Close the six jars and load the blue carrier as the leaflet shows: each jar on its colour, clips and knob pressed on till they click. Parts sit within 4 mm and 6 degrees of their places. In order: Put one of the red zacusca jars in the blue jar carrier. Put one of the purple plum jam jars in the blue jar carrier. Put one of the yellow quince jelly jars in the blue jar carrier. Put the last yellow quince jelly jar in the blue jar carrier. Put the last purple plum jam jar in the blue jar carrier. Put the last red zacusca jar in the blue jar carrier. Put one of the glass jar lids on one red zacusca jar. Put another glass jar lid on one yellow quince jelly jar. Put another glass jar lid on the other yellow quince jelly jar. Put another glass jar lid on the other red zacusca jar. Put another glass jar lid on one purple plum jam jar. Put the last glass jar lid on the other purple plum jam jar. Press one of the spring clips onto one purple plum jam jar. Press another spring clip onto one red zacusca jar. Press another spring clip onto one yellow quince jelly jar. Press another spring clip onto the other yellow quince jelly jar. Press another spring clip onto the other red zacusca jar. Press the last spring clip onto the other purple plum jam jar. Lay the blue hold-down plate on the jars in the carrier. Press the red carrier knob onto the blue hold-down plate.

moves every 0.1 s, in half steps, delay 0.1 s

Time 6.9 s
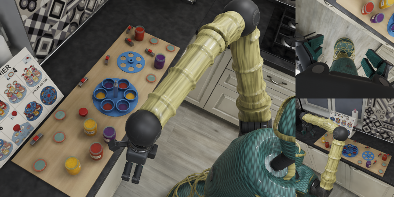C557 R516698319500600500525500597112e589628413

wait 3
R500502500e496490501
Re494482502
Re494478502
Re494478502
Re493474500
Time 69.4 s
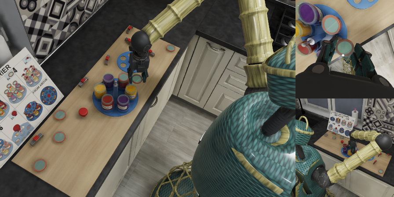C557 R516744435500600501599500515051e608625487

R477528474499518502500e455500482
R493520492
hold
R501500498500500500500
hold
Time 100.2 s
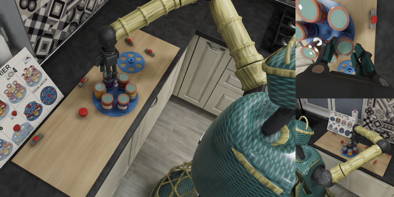C557 R483749445500600500446500584052e586657497

R500520500e499512504
Re499512504
hold
hold
hold
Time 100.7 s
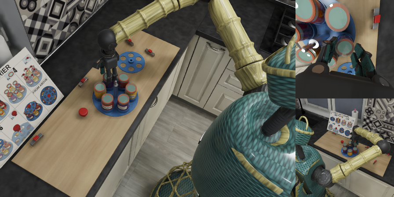C557 R483753445500600500446500584052e585660497

R500502500500500500512
hold
hold
hold
R501488498
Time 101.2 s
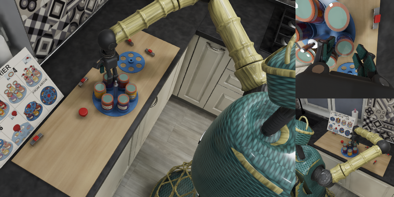C557 R483753446500600500446500584064e585660497

R502466501500502500500
R507458508500510500500
R516464515500520500500
R526478528500528500478e537490512
R536484542500534500500e549496519
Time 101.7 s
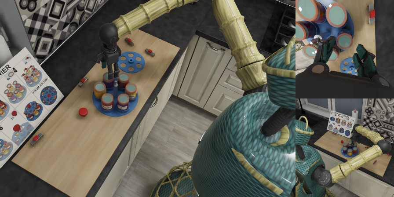C557 R485746448500600500455500589064e589655497

R547492553500536500500e559498522
R555496562500536500500e570498525
R560504569500534500500e576506527
R564512574498534499500e578510527
R565516575498534499500e580516525
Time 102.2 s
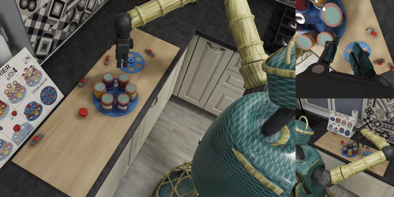C557 R499745464499600500486500599042e606655504

R567518577501534498500e579518523
R566522574501532498500e579520520
R566524574501532498500e580522518
R564526574501532498500e574526516
R564528574501532498500e574528513
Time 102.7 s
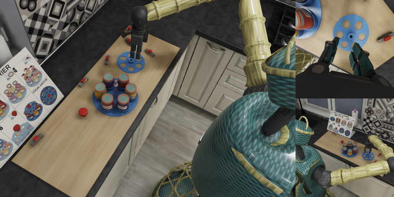C557 R517751485499600500518500598042e628661510

R562530570500534500500e569526509
R558528565500536500500e563526507
R550526556501536498500e552524506
R541526545501534498500
R529524534501530498500
